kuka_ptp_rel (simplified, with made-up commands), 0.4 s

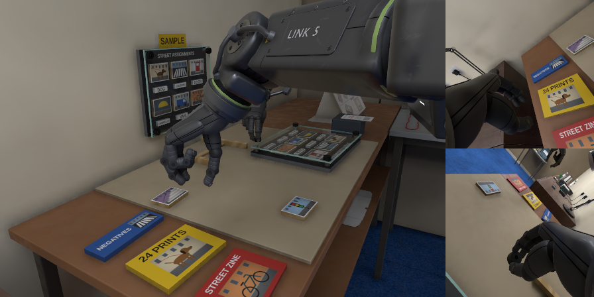R joints 97 61 -118 98 127 -47 -67, 479 -231 106, 0 0 -100, 12 99 0, 14, tips 11 26 104, 20 53 105, 5 52 104, -9 35 47, -18 36 43. L joints 102 81 -104 129 60 -64 56, 462 299 202, 0 0 -100, -100 0 0, 25, tips 12 -20 104, 20 -58 106, 5 -59 105, -8 -34 55, -18 -33 50. Torso joints 724. Base. Camera 288 700 394, 29 -90 -32, -95 -30 -2

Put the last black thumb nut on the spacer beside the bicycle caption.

R: PTP_REL {A1 -3.78, A2 -2.24, A3 2.26, A4 -16.26, A5 5.51, A6 -14.99, A7 -20.66}
R: GRIP(0.0)
L: PTP_REL {A1 0.02, A2 0.03, A3 0.01, A4 0.07, A5 -0.01, A6 -0.04, A7 0.02}
L: GRIP(25.1)
